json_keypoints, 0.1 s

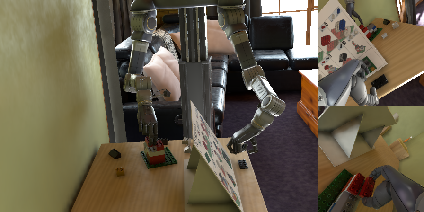R 523 -101 109, 6 -11 -99, 89 45 0, 57, tips 15 11 125, 23 83 125, 6 83 125, -10 42 56, -22 42 51. L 519 274 48, 0 0 -100, -18 98 0, 26, tips 16 -19 106, 16 -75 108, 6 -43 74, -10 -40 66, -22 -39 60. Base. Camera 2005 336 777, -92 -24 -32, -23 97 -8
{"right": {"points": [516.3, -87.4, 228.5, 488.6, -118.3, 109.4, 557.5, -83.1, 109.4], "thumb": [14.9, 10.6, 124.7], "index": [23.1, 82.9, 125.3], "middle": [5.7, 83.0, 125.3], "ring": [-10.1, 42.5, 56.1], "little": [-22.0, 42.2, 50.9]}, "left": {"points": [518.8, 273.8, 168.4, 514.5, 296.8, 48.5, 522.6, 251.7, 48.2], "thumb": [16.0, -18.5, 106.1], "index": [16.3, -75.5, 107.6], "middle": [6.0, -43.1, 73.8], "ring": [-9.9, -39.9, 65.7], "little": [-21.6, -39.3, 59.6]}, "base": [0.0, 0.0, 0.000]}

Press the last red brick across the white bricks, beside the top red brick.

{"right": {"points": [515.8, -85.7, 218.8, 494.7, -113.2, 99.8, 550.4, -84.7, 99.8], "thumb": [17.2, 46.3, 116.6], "index": [21.8, 64.0, 122.4], "middle": [5.5, 65.2, 121.3], "ring": [-10.5, 42.0, 56.7], "little": [-21.7, 42.2, 50.8]}, "left": {"points": [519.0, 273.6, 168.2, 514.7, 296.7, 48.3, 522.8, 251.5, 48.1], "thumb": [15.9, -18.3, 106.1], "index": [16.1, -75.2, 107.0], "middle": [6.0, -43.1, 73.9], "ring": [-9.9, -39.9, 65.8], "little": [-21.4, -39.3, 59.7]}, "base": [0.1, -0.1, 0.000]}
